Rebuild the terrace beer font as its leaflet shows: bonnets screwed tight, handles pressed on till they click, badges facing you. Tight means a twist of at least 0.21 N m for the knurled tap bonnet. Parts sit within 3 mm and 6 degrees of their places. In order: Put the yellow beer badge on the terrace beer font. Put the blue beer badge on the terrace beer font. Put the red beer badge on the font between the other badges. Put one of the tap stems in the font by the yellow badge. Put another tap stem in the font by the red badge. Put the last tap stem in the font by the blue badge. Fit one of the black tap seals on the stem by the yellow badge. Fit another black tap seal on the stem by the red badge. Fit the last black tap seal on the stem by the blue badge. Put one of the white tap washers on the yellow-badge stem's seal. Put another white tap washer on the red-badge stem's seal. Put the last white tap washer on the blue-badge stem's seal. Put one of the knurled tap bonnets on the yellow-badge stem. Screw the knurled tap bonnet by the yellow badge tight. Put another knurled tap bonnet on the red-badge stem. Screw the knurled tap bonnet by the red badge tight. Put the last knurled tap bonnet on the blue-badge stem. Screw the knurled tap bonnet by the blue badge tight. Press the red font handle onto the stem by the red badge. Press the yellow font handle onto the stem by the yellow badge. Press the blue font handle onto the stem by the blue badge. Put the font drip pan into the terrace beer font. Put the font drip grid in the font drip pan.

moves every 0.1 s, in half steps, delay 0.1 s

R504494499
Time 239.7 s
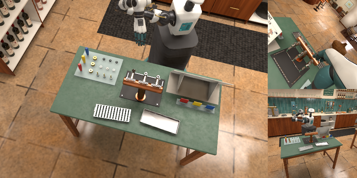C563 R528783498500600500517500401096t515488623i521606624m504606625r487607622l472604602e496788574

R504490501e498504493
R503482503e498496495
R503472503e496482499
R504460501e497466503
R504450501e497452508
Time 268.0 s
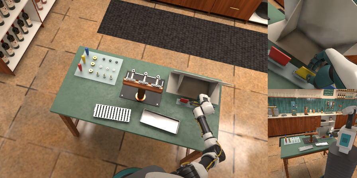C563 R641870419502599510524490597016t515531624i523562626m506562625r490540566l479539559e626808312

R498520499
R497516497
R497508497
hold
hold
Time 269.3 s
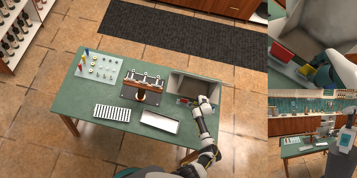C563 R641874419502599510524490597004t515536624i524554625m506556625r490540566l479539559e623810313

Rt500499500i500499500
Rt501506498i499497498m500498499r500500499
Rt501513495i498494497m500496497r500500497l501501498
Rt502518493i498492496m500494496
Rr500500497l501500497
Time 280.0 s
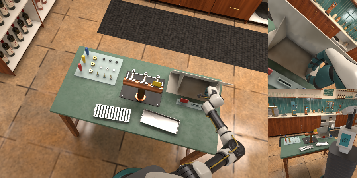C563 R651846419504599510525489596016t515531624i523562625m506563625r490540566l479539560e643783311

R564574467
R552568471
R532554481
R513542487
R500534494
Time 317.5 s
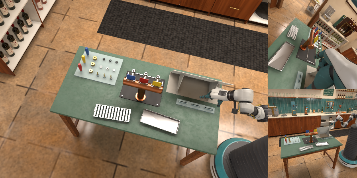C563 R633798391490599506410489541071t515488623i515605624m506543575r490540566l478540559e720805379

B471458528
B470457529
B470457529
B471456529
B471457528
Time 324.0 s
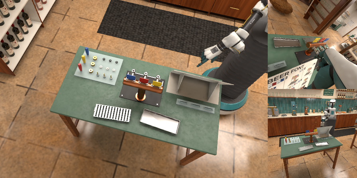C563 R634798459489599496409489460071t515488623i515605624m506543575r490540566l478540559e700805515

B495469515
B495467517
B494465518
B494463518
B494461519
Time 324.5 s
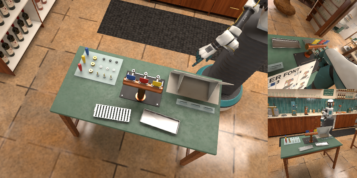C563 R625798460489599496412489454071t515488623i515605624m506543575r490540566l478540559e688805521

B494459520
B493457521
B493456522
B493454523
B493453523
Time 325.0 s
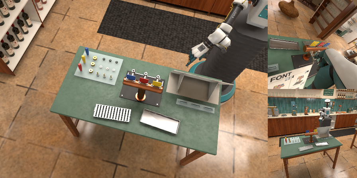C563 R614798461490599495416489448071t515488623i515605624m506543575r490540566l478540559e671805527

B492453523
B492451524
B492450525
B492450525
B492448526
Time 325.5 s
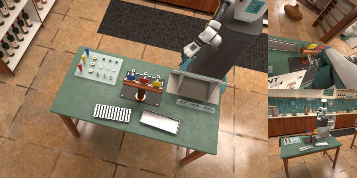C563 R602798462490599494420489441071t515488623i515605624m506543575r490540566l478540559e656805531

B492447526
B492447526
B492446526
B492447526
B492446527
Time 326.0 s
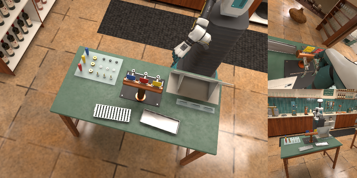C563 R586798461491599493427489433071t515488623i515605624m506543575r490540566l478540559e631805535

B492446527
B492446527
B491445527
B491447526
B492448526
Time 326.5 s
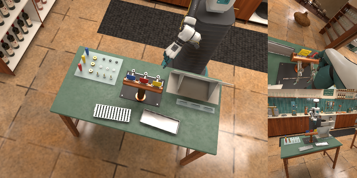C563 R574798459492599492433489427071t515488623i515605624m506543575r490540566l478540559e614805537

B492448526
B492448525
B492449525
B493450525
B493451524
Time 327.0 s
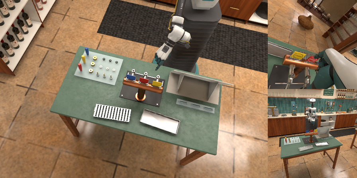C563 R559798455492599492441489420071t515488623i515605624m506543575r490540566l478540559e589805536

B492452524
B492454523
B493456522
B494457521
B494458521
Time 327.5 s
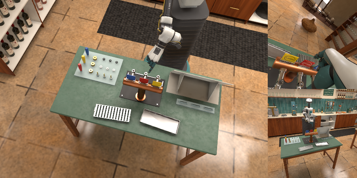C563 R547798451493599491448489415071t515488623i515605624m506543575r490540566l478540559e570805534

B494460520
B493462519
B494464517
B495466516
B495467516
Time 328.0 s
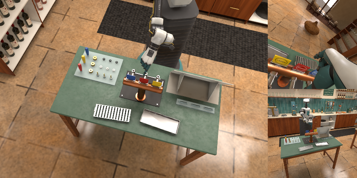C563 R538797446494599490454489412071t515488623i515605624m506543575r490540566l478540559e555805531

B495470515
B495472514
B496475513
B496477512
B496479510
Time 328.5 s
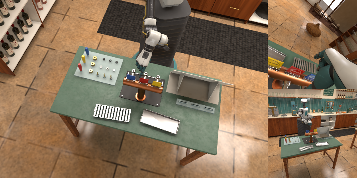C563 R531798442494599490459489410071t515488623i515605624m506543575r490540566l478540559e545805529

B497481509
B498484508
B498487507
B498489506
B498492504
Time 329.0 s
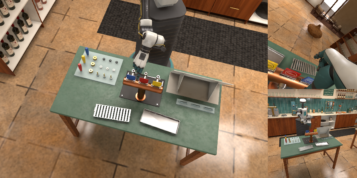C563 R527798440495599490462489408071t515488623i515605624m506543575r490540566l478540559e539805527

B499494503
hold
hold
hold
hold
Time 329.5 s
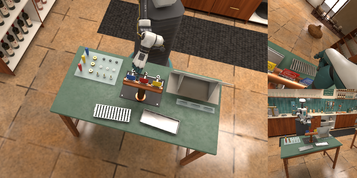C563 R527798439495599490462489408071t515488623i515605624m506543575r490540566l478540559e537805527

hold
hold
hold
hold
hold
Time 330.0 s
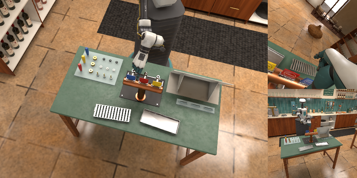C563 R527798439495599490462489408071t515488623i515605624m506543575r490540566l478540559e537805527

R489504509500498500500t500508501i500496501
R472516514500494500500t500516501i500488501
R447534524500490500500i500488501
R432548532501488498500t500512500i500490500
R426560538501486498500t500513500i500490500
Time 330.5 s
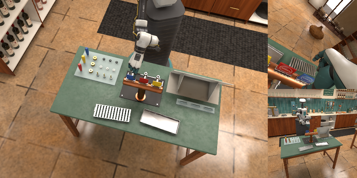C563 R517805443496599490468489406049t515504624i515592625m506543575r490540566l478540559e524811532

R427564540501486498500t500515500i500488500
R433566542503486499500t500514500i500489500
R434568543503486499500t500511500i500489500
R439570542501486498500t500508500i500488500
R442570546501486498500t500508500i500488500
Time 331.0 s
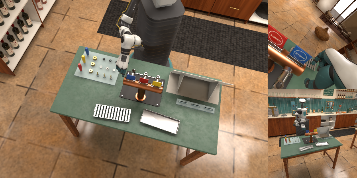C563 R498824454498600491480491402022t515522624i515575626m506543575r490540566l478540559e491814553

R444572546501488498500t500499500i500498500
R445574549503488499500t500505499i500494499m500500498r500500499
R450576548502486501500t500503500i500495500m500500499r499500500
R451576549502486501500m499500500
R454580548503488499500t500500501i500499500m500500501r500500501
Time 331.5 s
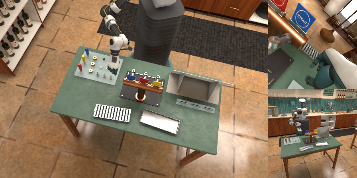C563 R484844466499600493492493401011t515528624i515565626m506543573r490540566l478540559e467800573

R459578545501488498500t500504499i500495499r500501500
R468578538500488500500t500501500i500499500
R476572528502490501500
R488554515
R498532506
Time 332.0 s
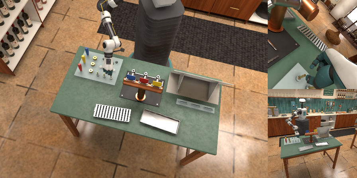C563 R476864475500600494501494400010t515529624i516564626m506543574r490541566l478540559e465800580

R503512499
R503502499
hold
hold
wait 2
R504498499
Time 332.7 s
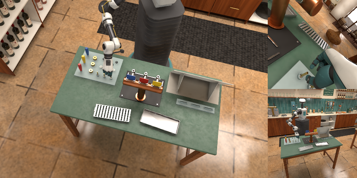C563 R476866474500600494501494400010t515529624i516564626m506543574r490541566l478540559e467802580

hold
hold
hold
R500506500
R499516502
R501522503
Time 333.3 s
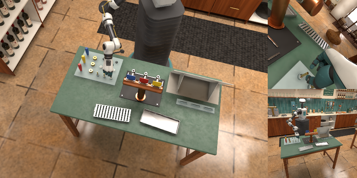C563 R476867474500600494501494400010t515529624i516564626m506543574r490541566l478540559e468804580

R502522501
R502522501
R504518501
R504508501
hold
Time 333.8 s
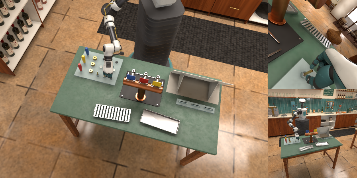C563 R476873474500600494501494400010t515529624i516564626m506543574r490541566l478540559e472809580

hold
R502498501t500505500i500494500
hold
Rt499505500i500494500
Rt500505500i501496500
R502496501t500501499i501497499
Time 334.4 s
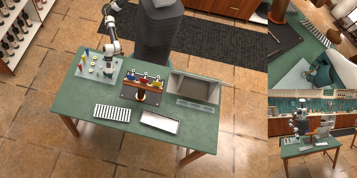C563 R476873475500600494501494400002t515534625i516558626m506543574r490541566l478540559e472809580

Rt500506498i501493498m500500499r500500499
Rt500502499i500497499m499500500r500499500
R502496501t501507498i501494498m500500499r500500499l501500499
Rt501511497i501490497m500500497r500500497l501500497
Rt501512496i502489496
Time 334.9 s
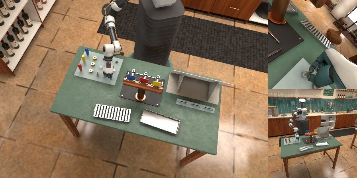C563 R476873474500600494501494400000t515536624i516555625m506543574r490540565l479540559e472809580

Rt501511497m500500497r500500497
Rm500500497r500500497l501501498
R502494501m500500497l501501498
R502482501m500500497r500500497l500500498
R502468501m500500497r500501497l500500498
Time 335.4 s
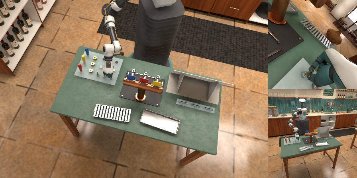C563 R476873474500600494501494400000t515537624i517554625m506544568r490540561l479541555e471808581

R504452499500498500500
R510438495500496500500m500500497r500501497l500501498
R523420489499494502500
R536404481499492502500
R548398476499490502500i501491497m500501498r500501499l500501499
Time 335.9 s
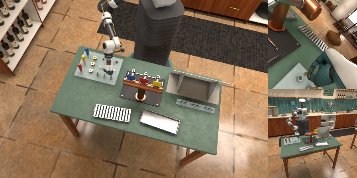C563 R478858473499600493504493400000t515537624i517554625m506544565r490541557l478541552e462794578

R556398473499490502500
R560404472499490502500
R562408473499492502500t502509497r499501499
R569410473499492502500t502508498i502491497
R573416472501490503500t502507498i502492497
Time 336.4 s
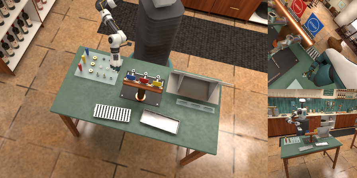C563 R493833466498600492512493401000t515537624i516555626m506545563r490542556l478542551e466795568

R578420470501490503500i501493497
R583422469499490502500t501506498r500500501
R588428471499492502500i500494498m500500501l501499501
R591432474500492500500t501509497i501491497
R595440476501492498500t501511497i502490497
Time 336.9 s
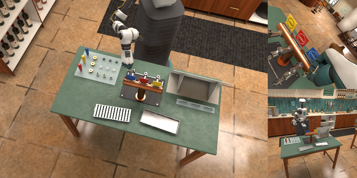C563 R514813458498600492521493402000t516537624i516555625m506545563r490542557l478542552e496812547

R597444476501490498500i502489496m500500499r500501499l500500499
R602456480503490499500
R606466482503492499500t501509497i501490497
R611482485501492498500t501507497i501493497
R608498488501492498500t501506498i501494498
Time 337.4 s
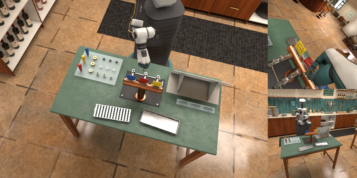C563 R540802452500600494529494404000t515537624i516555626m506545563r490543556l478541551e531812532

R599522494501492498500t501504499i501495499m500500502r500499501l501500501
R583542499500492500500t501506498i501494498m500500503r500499502l501500502
R554552502500494500500t501510497i501490496m500500502
R525550502498496499500t501508498i501492497m500500499r500501500l501500500
R508538503t501506498i501494498m500500499r500500499l500500499
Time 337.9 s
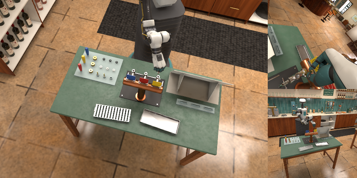C563 R561811450502600495535494406000t515536624i516555625m506545565r490542558l479541553e547815537

R503528503t501509497i501492497m500500499
R501510503t501508497m500500499r500500499
hold
Rt501509497
Rt501511497i502490497
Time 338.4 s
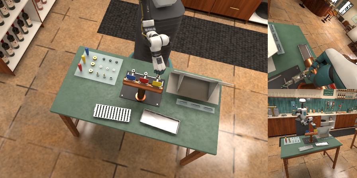C563 R561817450502600494535494407000t515536624i516554625m507545563r490543557l478541552e547817539

R501496503l500501499
Ri502490496r500501499
Rt501509497i501490496
R501496504t501507498i501493497
Rt501506498i501494498r500499501l501499501
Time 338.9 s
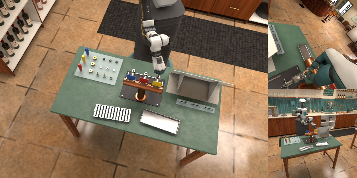C563 R561817450502600494535493407000t515537624i516555625m507545563r490543556l478542551e547817539

Ri501494498m500500501
Rt501507498i501493498
Rt501508497i501492497
R501498503502500501500i501491497m500500499r500501499
R502500501504500501500
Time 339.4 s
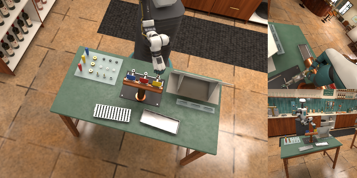C563 R561817451502600494535494407000t515537624i516555625m507545564r490542557l478541552e547817539

R503502499504500501500t501509497i501491496l500501499
R504504501t501511497i502490496
R503508503
R501508503
R501508503
